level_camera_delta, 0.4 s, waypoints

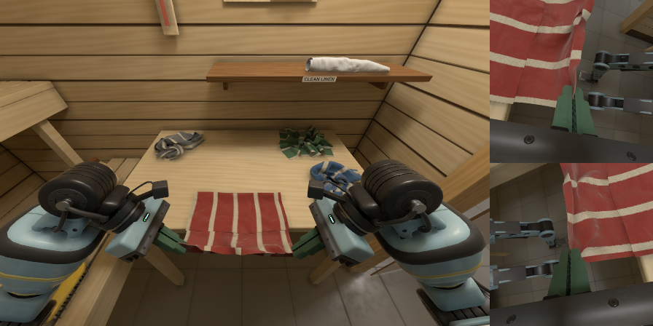R 114 365 131, -55 83 -13, 0 15 99, 2. L -143 377 143, 55 83 -11, 0 -14 -99, 2. Base. Head 0 42. Camera 1263, 0 67 74, 100 0 0

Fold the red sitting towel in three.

R496501486500500500499 L496501485500500500498 E499500
